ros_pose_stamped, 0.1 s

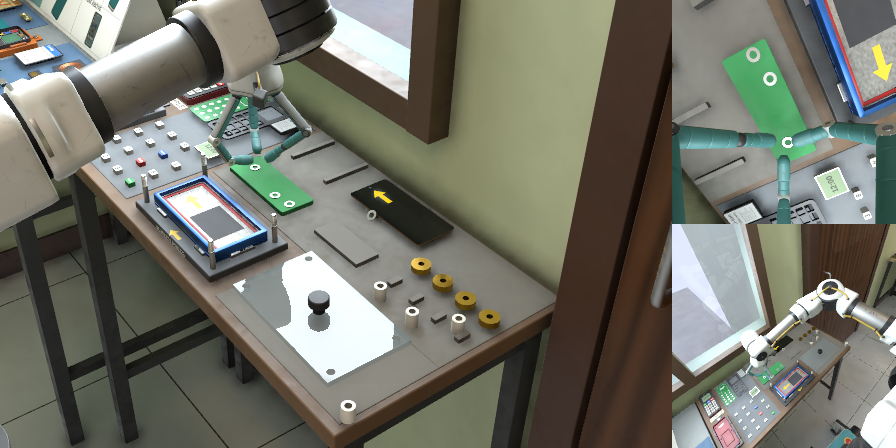R 557 166 8, 0 0 -100, -63 78 0, 21, tips 0 -17 168, 15 8 167, -15 8 167. Base. Camera 42 -926 782, 42 69 -59, 86 -51 1
pose: {position: {x: 0.5575, y: 0.1658, z: 0.0079}, orientation: {x: 0.334, y: -0.943, z: -0.001, w: 0.002}}
gripper: {position: 0.0210}
thumb: {thumb_x: 0.0000, thumb_y: -0.0169, thumb_z: 0.1677}
index: {index_x: 0.0146, index_y: 0.0083, index_z: 0.1674}
middle: {middle_x: -0.0148, middle_y: 0.0083, middle_z: 0.1667}
base: {forward: 0.0000, left: 0.0000, turn_left: 0.000}

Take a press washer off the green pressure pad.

pose: {position: {x: 0.5548, y: 0.1720, z: 0.0005}, orientation: {x: 0.340, y: -0.940, z: -0.001, w: -0.002}}
gripper: {position: 0.0220}
thumb: {thumb_x: 0.0000, thumb_y: -0.0173, thumb_z: 0.1679}
index: {index_x: 0.0152, index_y: 0.0085, index_z: 0.1678}
middle: {middle_x: -0.0155, middle_y: 0.0086, middle_z: 0.1670}
base: {forward: 0.0001, left: 0.0001, turn_left: 0.000}
